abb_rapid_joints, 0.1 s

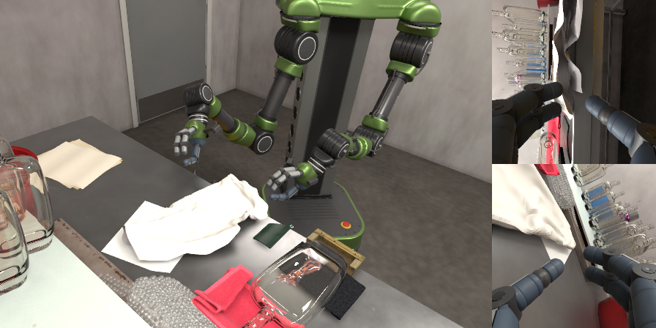R joints 63 14 123 41 -107 -12, 472 -609 850, 95 -29 -13, 3 -35 94, 20, tips 0 -19 146, 12 18 147, -12 18 147. L joints -46 29 88 12 -78 -18, 545 -352 776, 42 -89 -18, -7 16 -98, 23, tips 0 21 145, 12 -19 146, -12 -20 146. Torso joints 335. Camera 1350 -570 1403, -83 13 -55, 11 99 7
T_ROB_R: MoveAbsJ [62.5,14.4,122.6,41.4,-107.0,-12.2], vmax, fine, tool0;
T_ROB_R: g_MoveTo 19.6;
T_ROB_R: Set_thumb [0.0,-18.8,145.7];
T_ROB_R: Set_index [11.5,17.9,146.7];
T_ROB_R: Set_middle [-11.5,18.0,146.5];
T_ROB_L: MoveAbsJ [-45.7,28.7,87.9,12.4,-78.4,-17.7], vmax, fine, tool0;
T_ROB_L: g_MoveTo 22.9;
T_ROB_L: Set_thumb [0.0,20.5,145.1];
T_ROB_L: Set_index [11.5,-19.4,146.2];
T_ROB_L: Set_middle [-11.5,-19.5,146.3];
Set_torso [335.0];

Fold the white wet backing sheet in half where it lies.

T_ROB_R: MoveAbsJ [61.8,8.2,131.4,34.2,-106.9,-20.8], vmax, fine, tool0;
T_ROB_R: Set_thumb [0.0,-19.2,146.0];
T_ROB_R: Set_index [11.5,17.1,145.9];
T_ROB_R: Set_middle [-11.5,18.1,147.0];
T_ROB_L: MoveAbsJ [-45.6,28.7,87.8,12.5,-78.4,-17.6], vmax, fine, tool0;
T_ROB_L: g_MoveTo 23.5;
T_ROB_L: Set_thumb [0.0,20.8,145.2];
T_ROB_L: Set_index [11.5,-20.0,146.2];
T_ROB_L: Set_middle [-11.5,-20.2,146.3];
